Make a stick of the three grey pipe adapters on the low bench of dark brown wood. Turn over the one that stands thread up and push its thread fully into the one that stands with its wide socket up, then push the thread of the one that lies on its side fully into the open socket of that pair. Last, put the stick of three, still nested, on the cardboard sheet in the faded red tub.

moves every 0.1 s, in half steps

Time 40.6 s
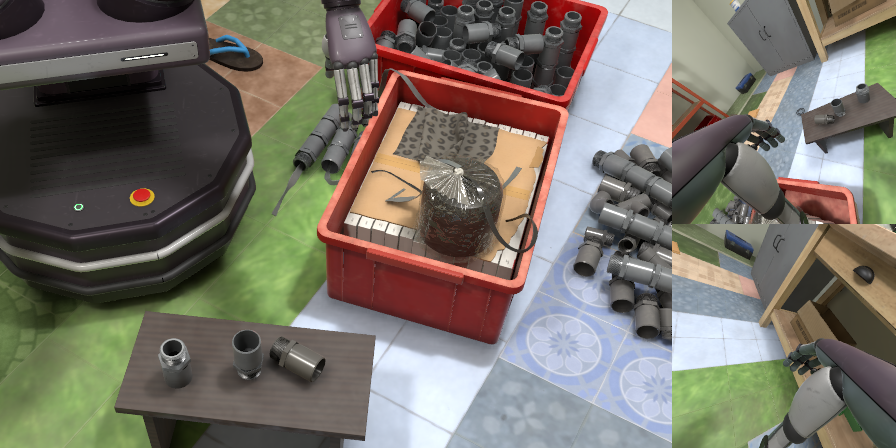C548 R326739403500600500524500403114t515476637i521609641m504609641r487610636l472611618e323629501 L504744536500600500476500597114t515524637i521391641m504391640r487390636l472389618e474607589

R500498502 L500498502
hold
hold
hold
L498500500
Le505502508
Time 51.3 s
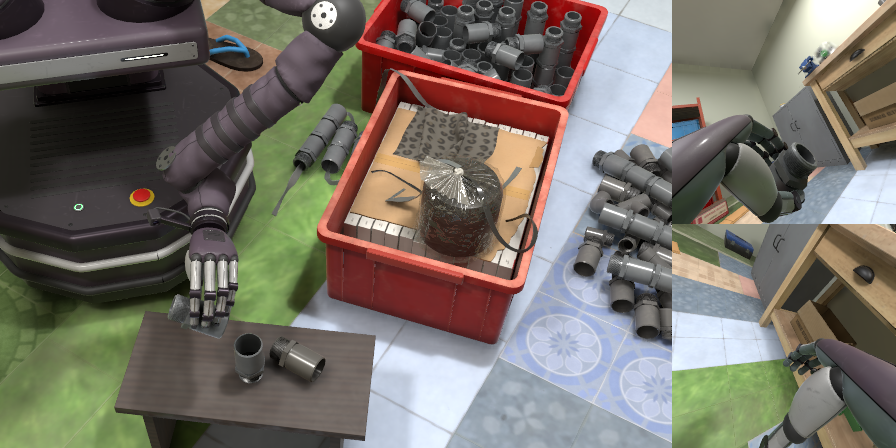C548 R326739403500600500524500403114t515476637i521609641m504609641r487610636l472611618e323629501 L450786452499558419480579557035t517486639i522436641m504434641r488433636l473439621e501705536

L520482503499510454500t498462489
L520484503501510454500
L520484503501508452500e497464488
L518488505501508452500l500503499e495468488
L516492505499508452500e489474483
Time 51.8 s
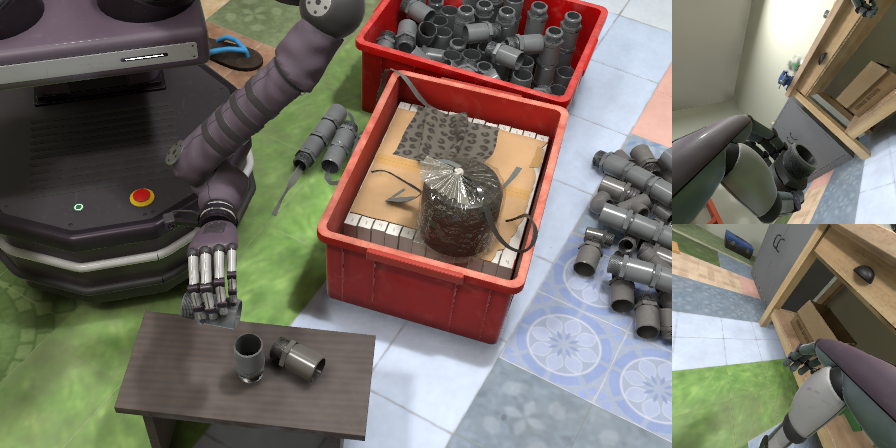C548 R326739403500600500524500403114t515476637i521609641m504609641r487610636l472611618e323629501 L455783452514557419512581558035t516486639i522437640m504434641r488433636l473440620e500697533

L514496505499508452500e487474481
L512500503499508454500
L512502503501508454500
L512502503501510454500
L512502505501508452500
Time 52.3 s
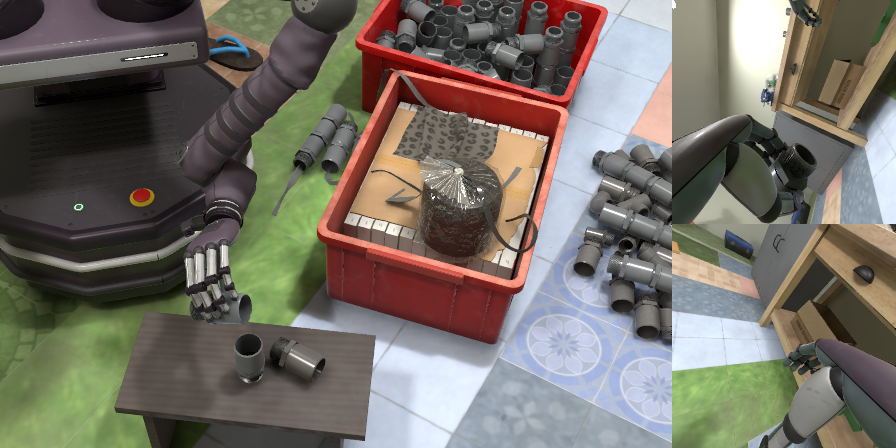C548 R326739403500600500524500403114t515476637i521609641m504609641r487610636l472611618e323629501 L458783453527550417543571556035t516486639i522437640m504434641r488433636l473441620e497692529

L512502505499508452500
L512502505499508452500
L512502505499508454500
L514502505501508454500
L514504503501508454500m501515495l501501500
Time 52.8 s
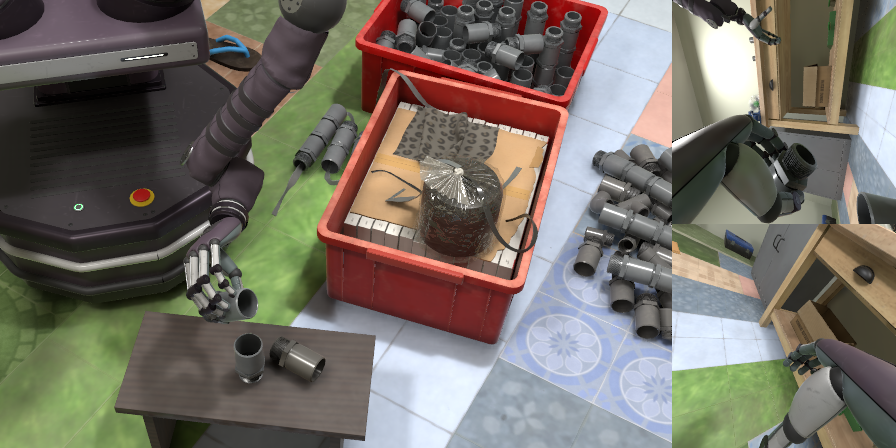C548 R326739403500600500524500403114t515476637i521609641m504609641r487610636l472611618e323629501 L461784454537538415568551553035t516486639i522437640m504434641r488433636l473441620e493688525

L514504503501508452500
L514504505501508452500
L512502505499508452500
L514504505499508452500
L514506503499510454500
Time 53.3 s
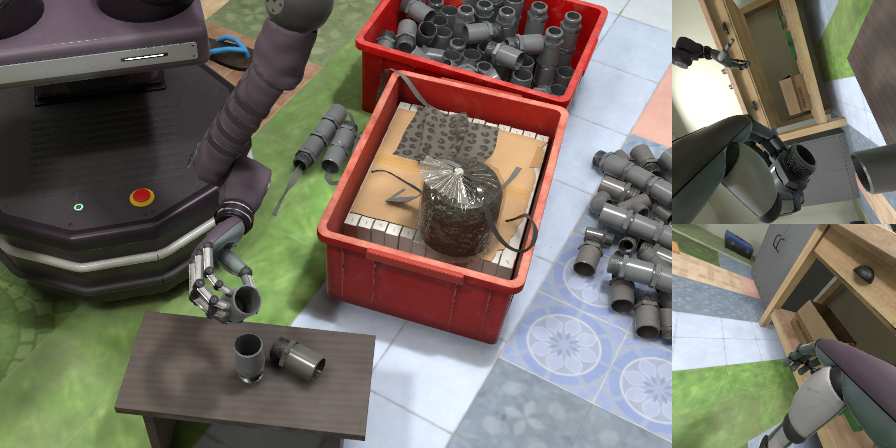C548 R326739403500600500524500403114t515476637i521609641m504609641r487610636l472611618e323629501 L465784454543523413585523548035t516486639i522437640m505435641r488433636l473440621e488685521

L514508503501508454500
L510516503501508454500
L508526505501508454500
L506536504501508456500
L504538502501506462500
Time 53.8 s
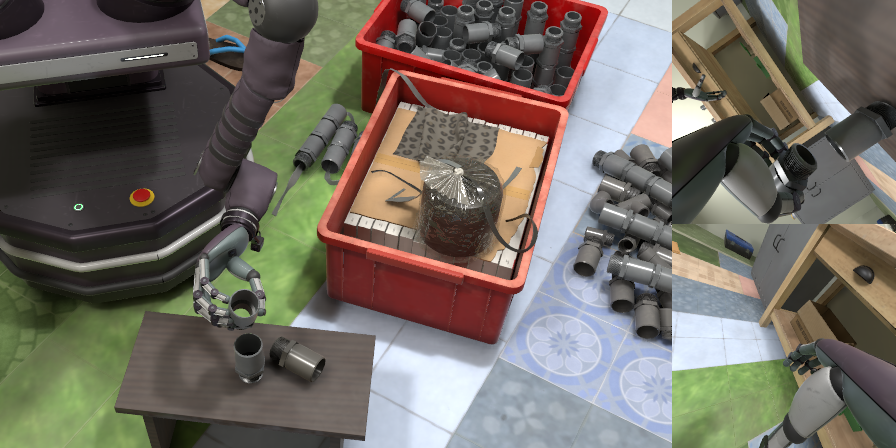C548 R326739403500600500524500403114t515476637i521609641m504609641r487610636l472611618e323629501 L467789455543509410590493542035t516486639i522437640m505435641r488433636l473440621e483687517

L502534502500504472500
L500524500499504480500
hold
hold
L500500502
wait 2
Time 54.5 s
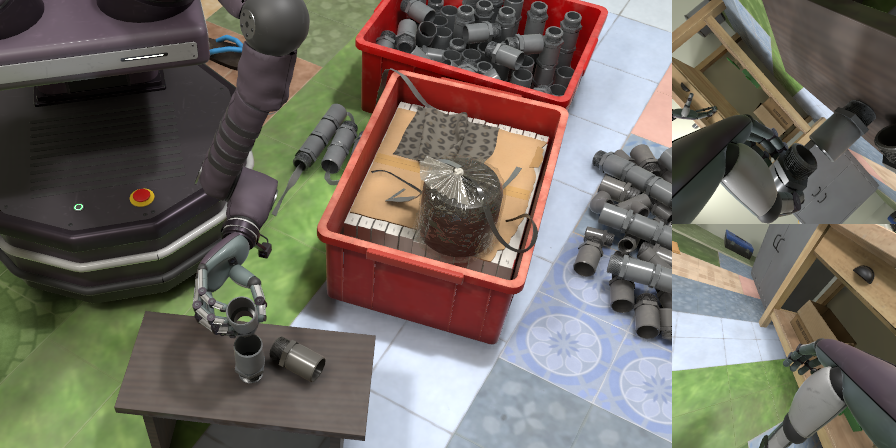C548 R326739403500600500524500403114t515476637i521609641m504609641r487610636l472611618e323629501 L467793455542504409590483541035t516486639i522437640m505435641r488433636l473440621e480691515

hold
Lt500461489m500515494
L500496502
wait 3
L502502498500500498500
L502508494498500496500
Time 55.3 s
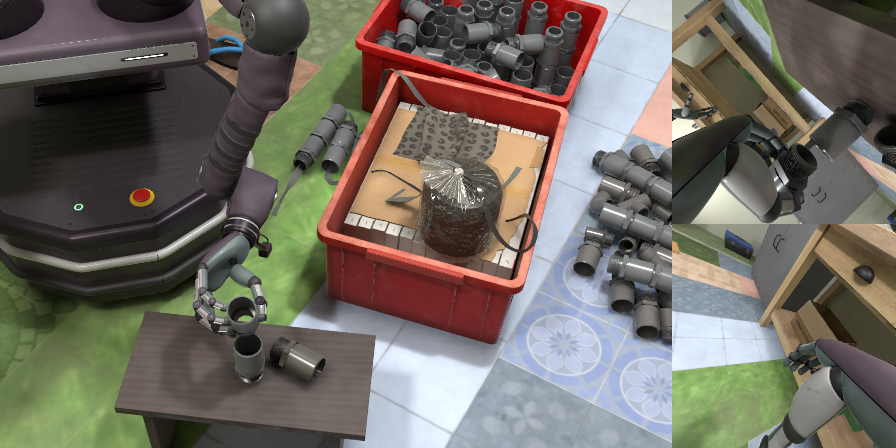C548 R326739403500600500524500403114t515476637i521609641m504609641r487610636l472611618e323629501 L467793455542504409590482541035t516486639i522437640m505435641r488433636l473440621e480691515

L505516490499502492500
L505518488499502492500
L505516484499502492500
L501514482
L499510480
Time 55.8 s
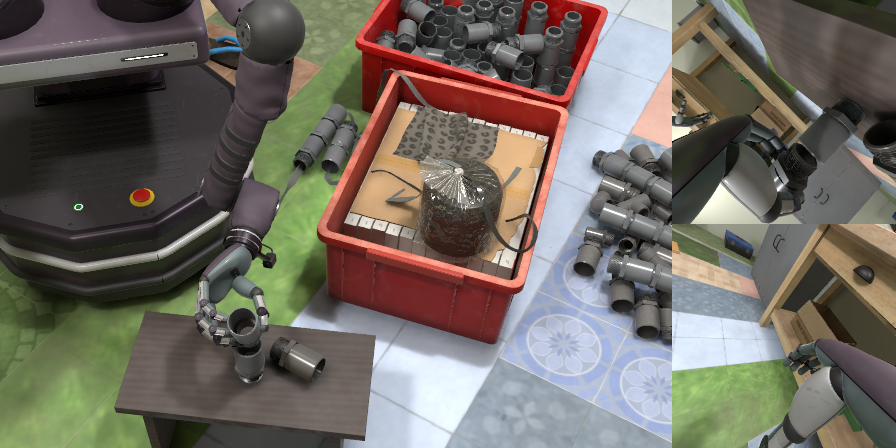C548 R326739403500600500524500403114t515476637i521609641m504609641r487610636l472611618e323629501 L467796451541501409589478540035t516486639i522437640m505435641r488433636l473440621e478695514

L497508480498500500500e500516502
L499506486492500501500
L500508494484500503500
L500508502474500504500
L501508508466500504500
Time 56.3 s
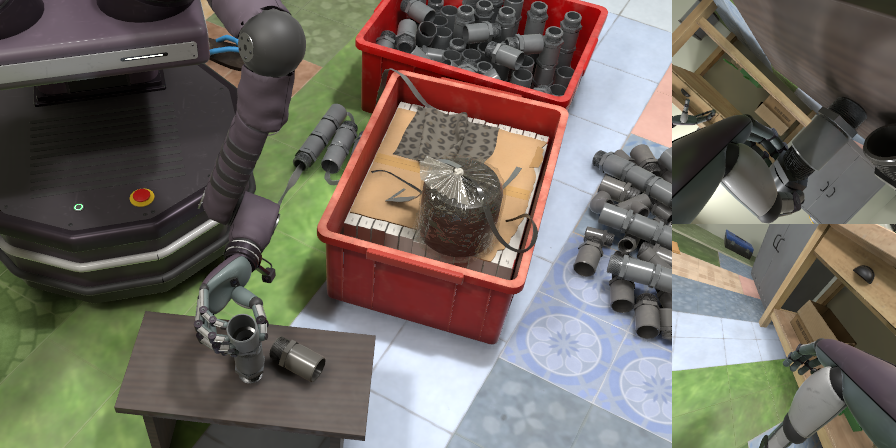C548 R326739403500600500524500403114t515476637i521609641m504609641r487610636l472611618e323629501 L467798449541492409589484542035t516486639i522437640m505435641r488433636l473440621e478701515

L501510512464500506500
L501512514466500504500
L501518514472500504500i498522492m500515493
L501520512478500502500
L501522510486500501500
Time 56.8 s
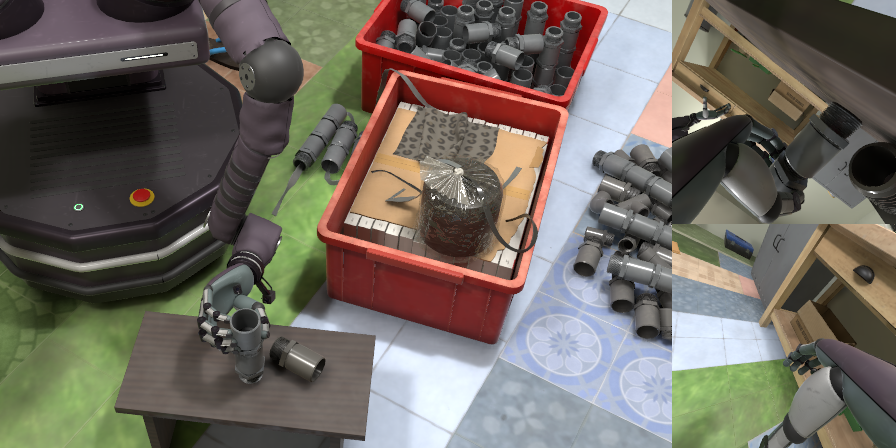C548 R326739403500600500524500403114t515476637i521609641m504609641r487610636l472611618e323629501 L468800452542474413590496544035t516486639i521437641m505435641r488433636l473440621e477718520

L500520506492500501500
L500516504
L502512502
hold
hold
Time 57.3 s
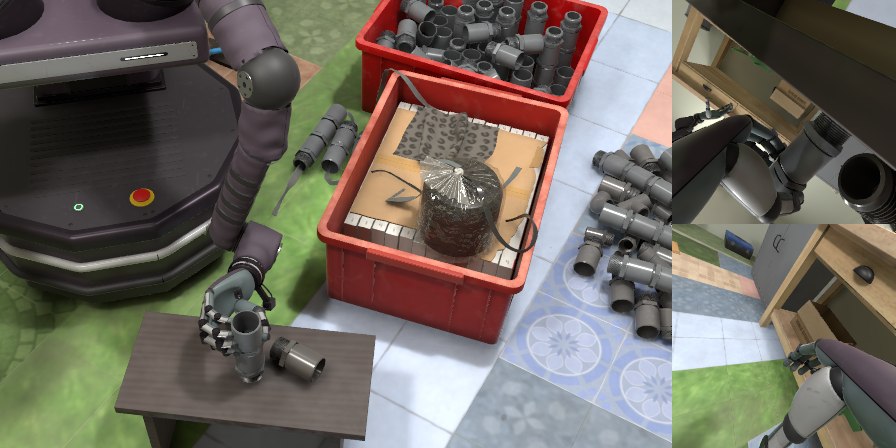C548 R326739403500600500524500403114t515476637i521609641m504609641r487610636l472611618e323629501 L468803452542471414590498544035t515486639i521437641m504435641r488433636l473440621e476723522

hold
L500502504t501470493i499516494m500512495r500504499l500501500
L500498504t500490499i500506499m500504499r500501500
Lt500501500i500499500m500499500r500499500l500499500
L500496502t500503500i500497500m500497500r500497500l500496500
L500492504t500504500i500495500m500495500r500495500
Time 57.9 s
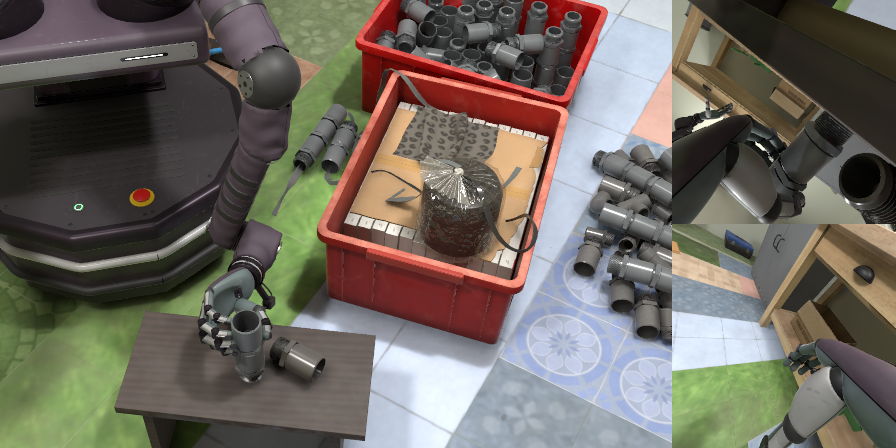C548 R326739403500600500524500403114t515476637i521609641m504609641r487610636l472611618e323629501 L468803453542472414590497544042t515490640i521434641m504432641r487431636l473438621e476722522

L497482508t500513499i500482499m500484499r500486500l500480500
L493466516i500482499m500485499r500486500l500481501
L489450521t500506500i500489500l500486500
L488438525l499492499e538444501
L488432525502498502500t500498500e555440514
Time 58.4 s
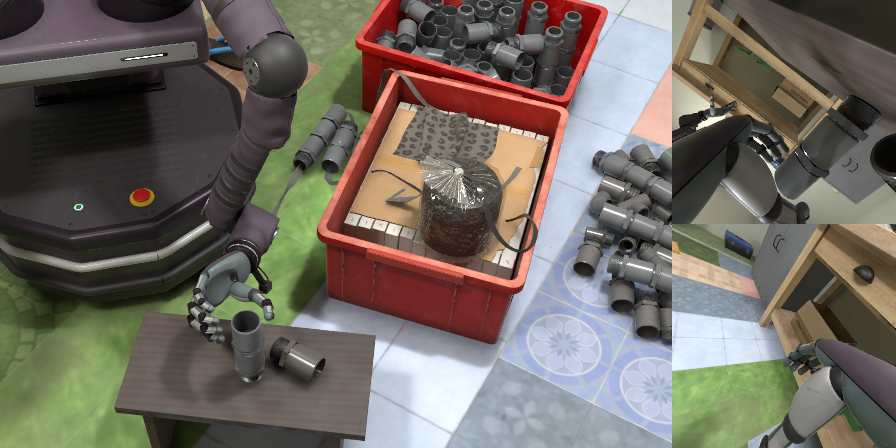C548 R326739403500600500524500403114t515476637i521609641m504609641r487610636l472611618e323629501 L466794456542473413590497544069t515501640i521416641m504416640r487416636l473415621e479715520

L493436520508496507500t500499500e568438527
L497442510511494513500l500499500e553438520
L502456498519492519500e539436513
L507468488524488526500
L511474483528486528500
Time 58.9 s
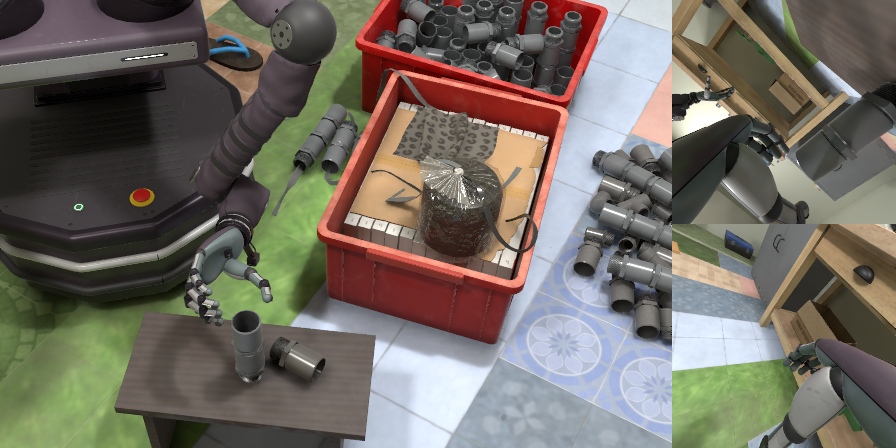C548 R326739403500600500524500403114t515476637i521609641m504609641r487610636l472611618e323629501 L466785457550489414587502550069t515500639i521416641m504416640r487416636l472413621e490702523

L513478481530486530500
L515478479532486530500
L516480477532484532500
L516478477532484532500
L516480475532484532500
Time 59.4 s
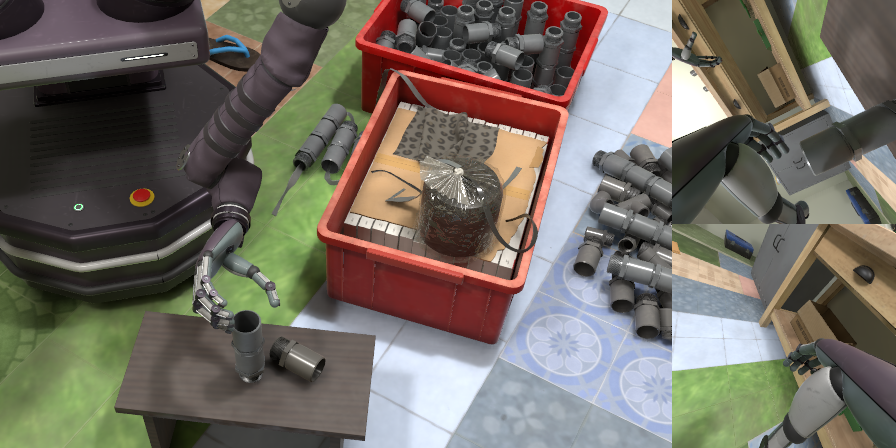C548 R326739403500600500524500403114t515476637i521609641m504609641r487610636l472611618e323629501 L470783452558521422579508561069t515500639i521416641m504416640r487416636l472413621e493687525

L516478475532486532500
L516480475532486532500
L518482477532486532500
L520484477532484532500
L523490482532486532500
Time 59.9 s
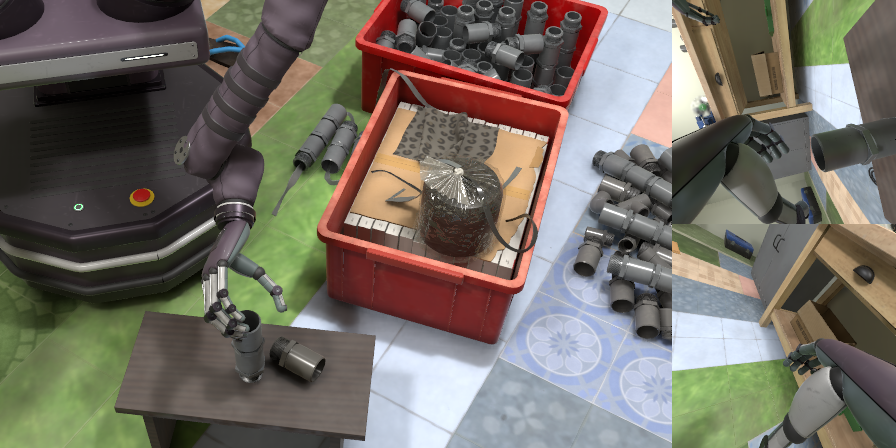C548 R326739403500600500524500403114t515476637i521609641m504609641r487610636l472611618e323629501 L474781448558549435571510570069t515500639i521416641m504416640r487416636l472413621e493671527

L525498488532488532500e505454518
L526510498532490532500
L532520506532490534500
L533526510532492534500
L535530512532492534500
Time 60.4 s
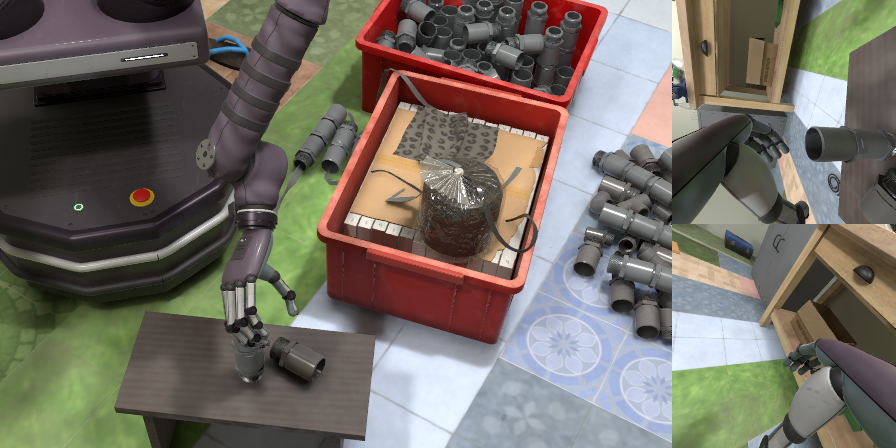C548 R326739403500600500524500403114t515476637i521609641m504609641r487610636l472611618e323629501 L480786449546577456562509578069t515500639i521416641m504416640r487416636l472413621e495663531

L537530513532492534500
L535532512532492534500
L537532513532492534500
L535534510532492534500
L535538510532492534500
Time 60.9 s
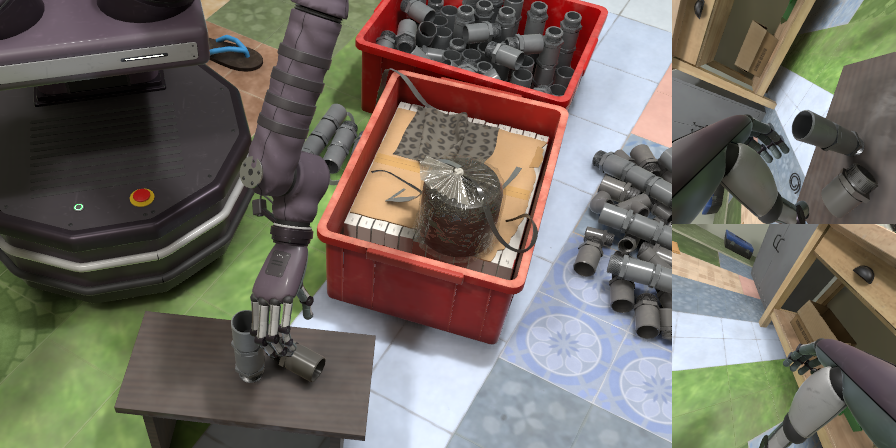C548 R326739403500600500524500403114t515476637i521609641m504609641r487610636l472611618e323629501 L487794452526594478555504583069t515500639i521416641m504416640r487416636l472413621e497664533

L531540510530494532500
L525542510526494528500
L516542507522494524500
L510538505515494517500
L504528502509496511500
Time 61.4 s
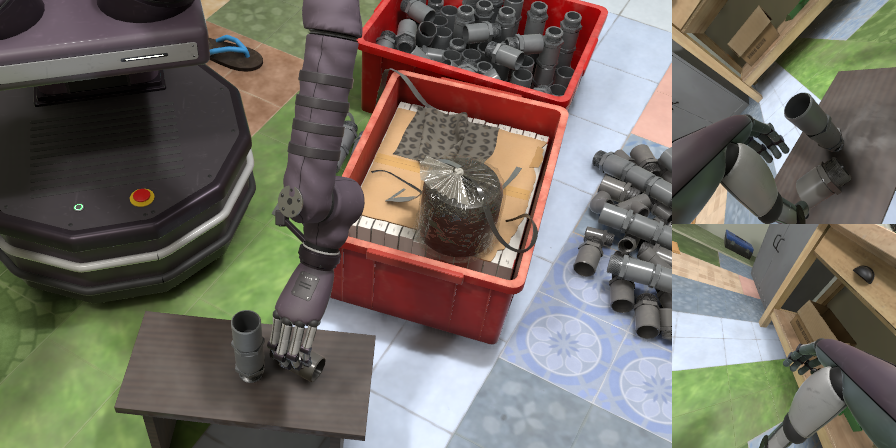C548 R326739403500600500524500403114t515476637i521609641m504609641r487610636l472611618e323629501 L490803455509599495551500586069t515500639i521416641m504416640r487416636l472413621e498673531

L502516502
L500506500502500502500
hold
hold
hold
L498506502
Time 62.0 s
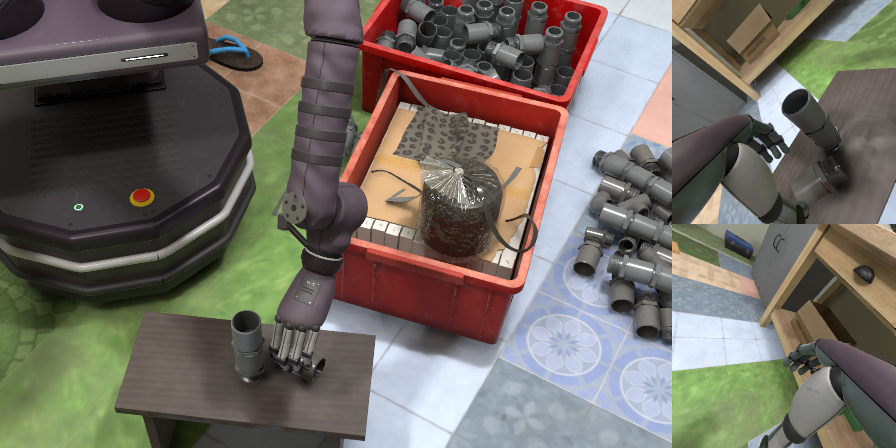C548 R326739403500600500524500403114t515476637i521609641m504609641r487610636l472611618e323629501 L490805455507600497551499586069t515500639i521416641m504416640r487416636l472413621e498675530

L496516504
L493532508
L491546509
L491558509500502500500
L489562509
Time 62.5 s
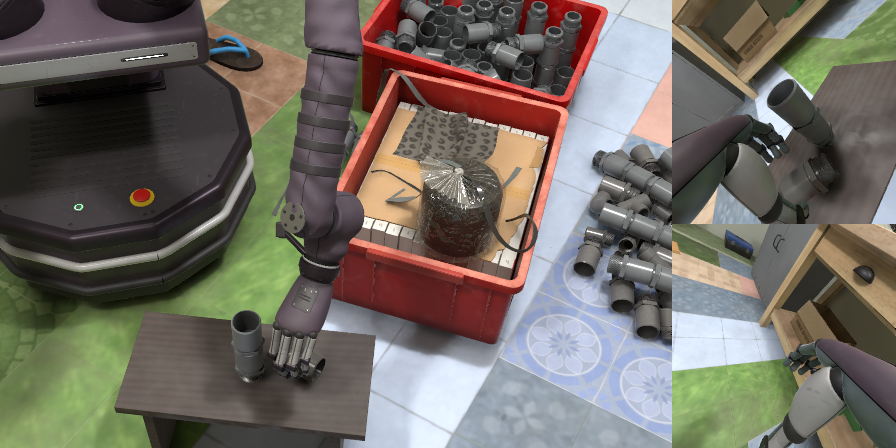C548 R326739403500600500524500403114t515476637i521609641m504609641r487610636l472611618e323629501 L489812456507600497551499586069t515500639i521416641m504416640r487416636l472413621e498681530

L491556507
L496546506
L498530504
L500518502
hold
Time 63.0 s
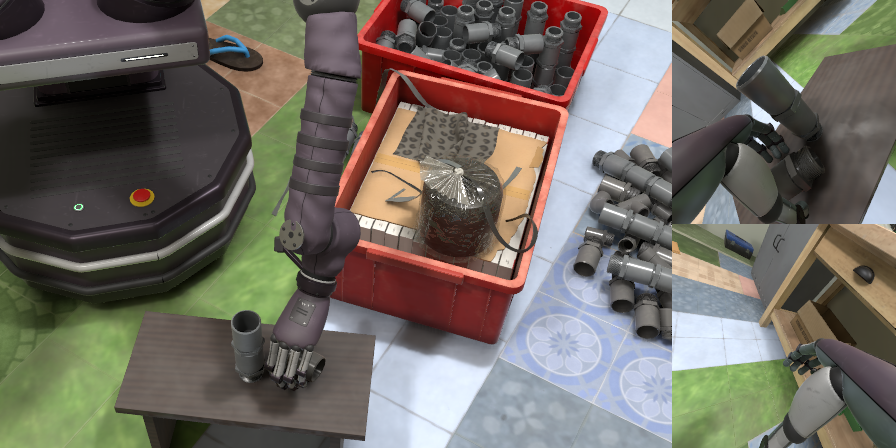C548 R326739403500600500524500403114t515476637i521609641m504609641r487610636l472611618e323629501 L488822457506600498551499586069t515500639i521416641m504416640r487416636l472413621e498690530

L500502500
hold
hold
hold
Lt500496500i500505499m500505500r500505500l500505500
hold
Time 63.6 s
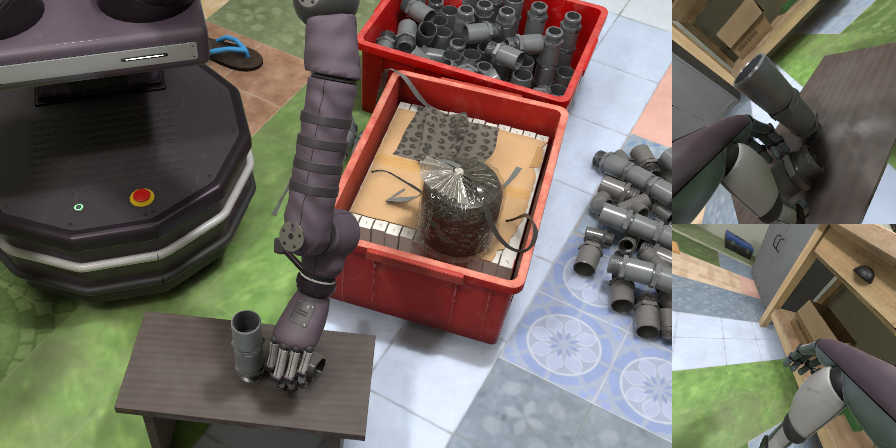C548 R326739403500600500524500403114t515476637i521609641m504609641r487610636l472611618e323629501 L487823457507600497551499586063t515498639i521419640m504419640r487419636l472416621e498691530

Lt500496500i500505500m500505500r500505500l500505500
Lt500497500i500505500m500504500r500505500l500505500
Lt500497500m500504500r500505500l500505500
Lt500497500i500505500m500504500r500505500l500505500
Lt500497500i500504500m500504500r500505500l500505500
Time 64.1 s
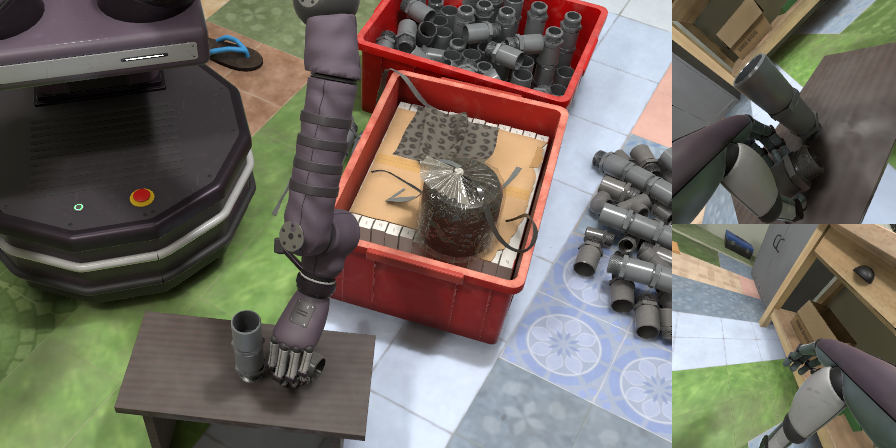C548 R326739403500600500524500403114t515476637i521609641m504609641r487610636l472611618e323629501 L487823457507600497551499586051t515492640i521427640m504426640r487427636l472424621e498691530

Lt500497500i500504500m500504500r500505500l500505500
Lt500496500i500504500m500504500r500505500l500505500
Lt500496500i500504500m500504500r500505500l500505500
Lt499501500i500504500m500504500r500501500l500505500
Li500499500m500504500l500505500
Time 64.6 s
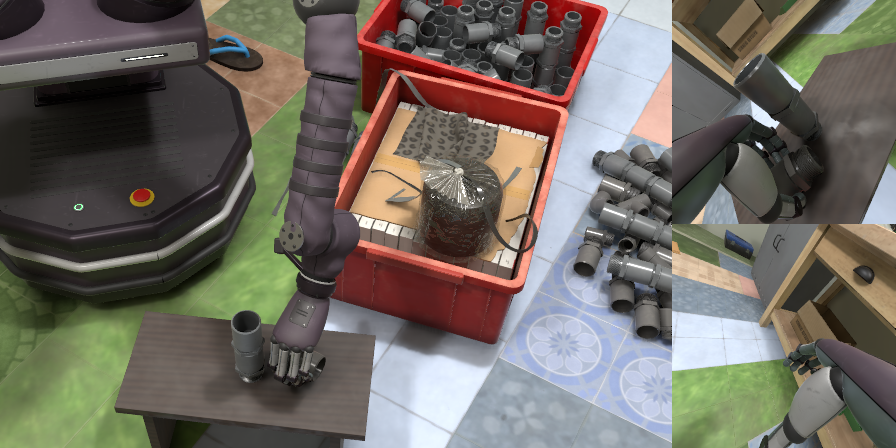C548 R326739403500600500524500403114t515476637i521609641m504609641r487610636l472611618e323629501 L487823457507600497551499586044t515491640i521432641m504432640r487432636l472433621e498691530

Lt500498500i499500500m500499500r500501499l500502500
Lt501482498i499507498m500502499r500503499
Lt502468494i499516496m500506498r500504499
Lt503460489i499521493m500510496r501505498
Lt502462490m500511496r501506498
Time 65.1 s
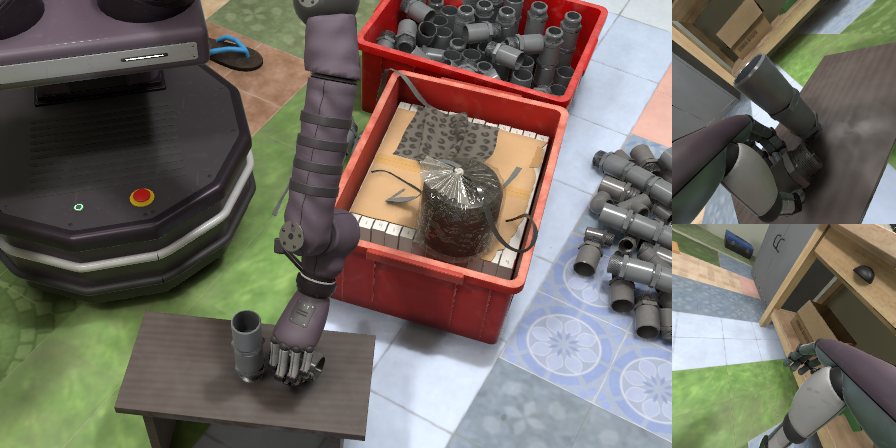C548 R326739403500600500524500403114t515476637i521609641m504609641r487610636l472611618e323629501 L487823457507600497551499586040t517486639i520431641m504432640r487432636l472434621e498691530

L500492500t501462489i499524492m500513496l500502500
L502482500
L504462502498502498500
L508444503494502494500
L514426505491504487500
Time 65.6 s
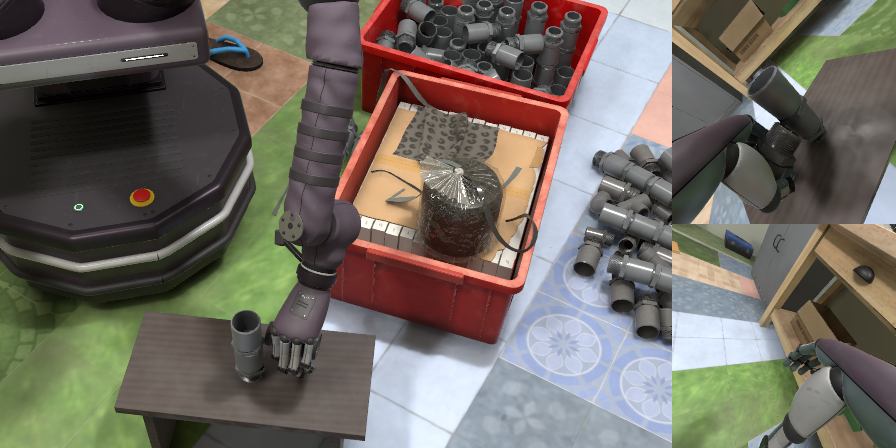C548 R326739403500600500524500403114t515476637i521609641m504609641r487610636l472611618e323629501 L489816457509599495552499585000t516458633i520449635m504443637r488437634l472436621e499686530

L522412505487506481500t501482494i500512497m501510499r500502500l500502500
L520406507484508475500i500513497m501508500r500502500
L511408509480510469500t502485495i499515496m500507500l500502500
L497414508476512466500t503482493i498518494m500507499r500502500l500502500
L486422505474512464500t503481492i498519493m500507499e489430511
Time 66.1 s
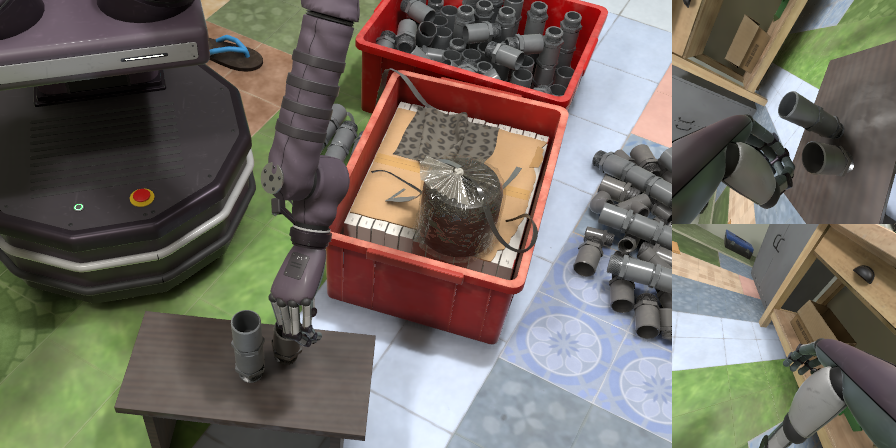C548 R326739403500600500524500403114t515476637i521609641m504609641r487610636l472611618e323629501 L492797458528594480558500582000t515456634i519449639m504452637r488440634l472439621e499667534

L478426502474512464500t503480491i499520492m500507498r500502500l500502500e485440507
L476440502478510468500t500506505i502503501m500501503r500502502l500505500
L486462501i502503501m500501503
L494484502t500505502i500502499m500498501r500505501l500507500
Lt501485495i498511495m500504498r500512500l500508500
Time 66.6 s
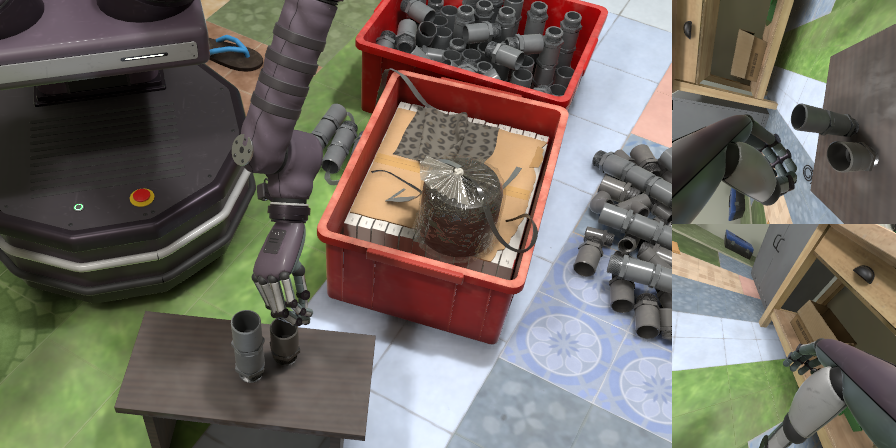C548 R326739403500600500524500403114t515476637i521609641m504609641r487610636l472611618e323629501 L489788457542585468562499579000t515462639i521451641m504453640r488445636l472447621e497658535

Lt501483494i498512495m500505497
Lt501491497i499508497m500503499
L500498504498500498500t501500500i500501499m500497501r499496501l500495501
L500498506494502496500t500520503i501484501m500482502r499481502l499479502
L499496514487504491500t500536502i502470501m500467502r500469500l500466501
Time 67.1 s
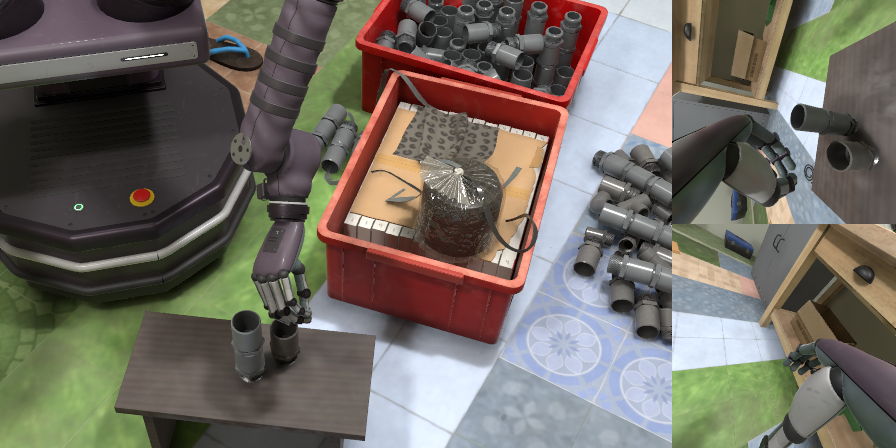C548 R326739403500600500524500403114t515476637i521609641m504609641r487610636l472611618e323629501 L489788458543584466562500578015t515471640i521441642m504442642r487440638l472436623e497658535

L497496522481508487500t500538500i500469499m500468499r501470499
L496494530473510480500t500522498i499481498
L494494534468512476500i499492499l500494498
L493494538464512473500t500501500i500498500m500498500r500498499l500496499
L493494538464514473500
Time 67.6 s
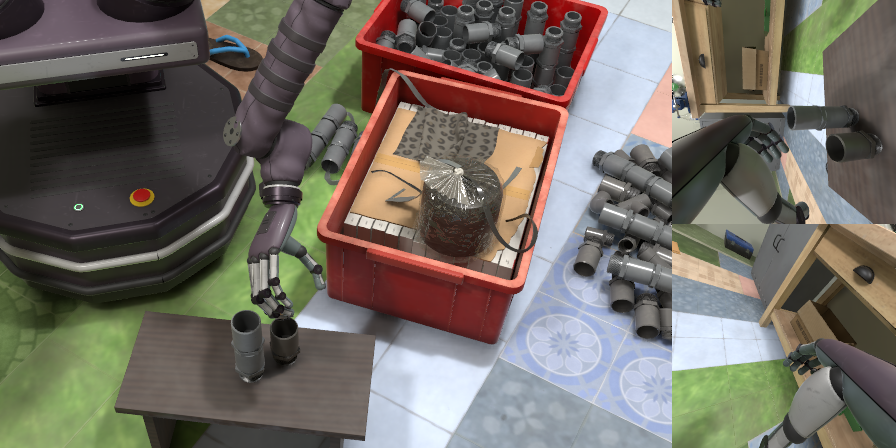C548 R326739403500600500524500403114t515476637i521609641m504609641r487610636l472611618e323629501 L489786462550570449568504573070t515501639i521415641m504416640r488415636l472413621e503663541

L495494538464514473500
L495496538464514473500e534560532
L496502536466518476500
L498508532469522480500
L498516524475530484500
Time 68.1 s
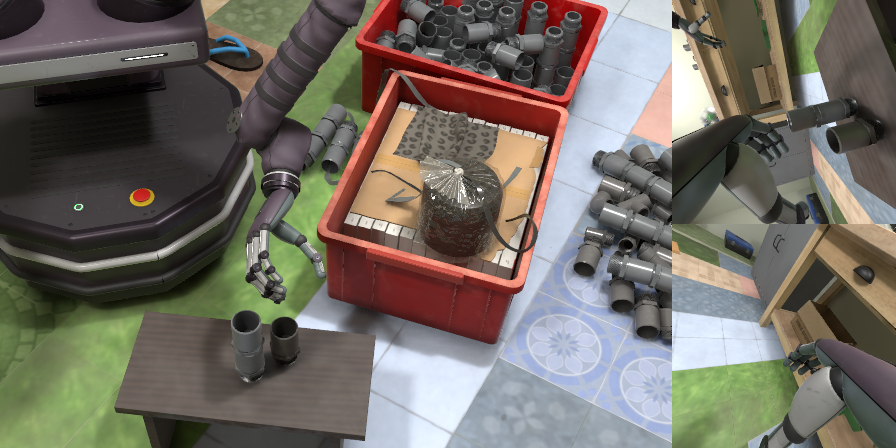C548 R326739403500600500524500403114t515476637i521609641m504609641r487610636l472611618e323629501 L488785469552543427579509561070t515500640i521415641m504416640r488415636l472412621e510675548

L499524520481536489500
L501530516485542491500
L503534516488544493500
L503536514490546493500
L503536514492546495500
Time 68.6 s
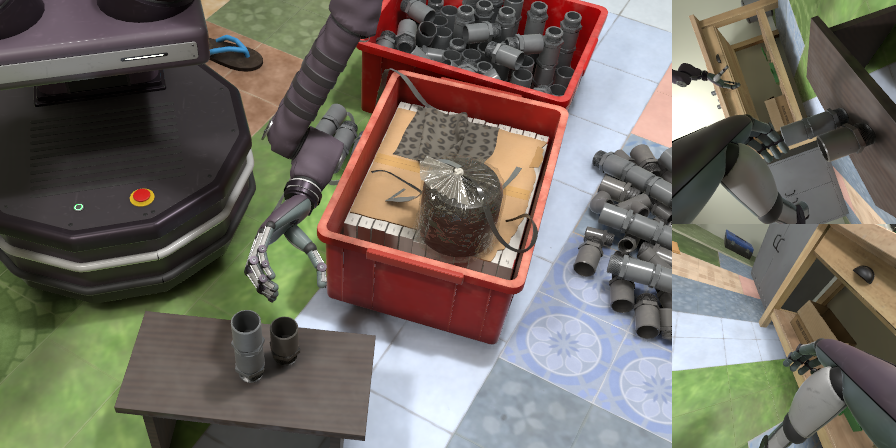C548 R326739403500600500524500403114t515476637i521609641m504609641r487610636l472611618e323629501 L487791471529532410594508534070t515500640i521415641m504416640r488415636l472412621e513683553

L501536512492548495500
L501536510492548495500
L501536510490548493500
L501536510490546493500
L501536510490544493500
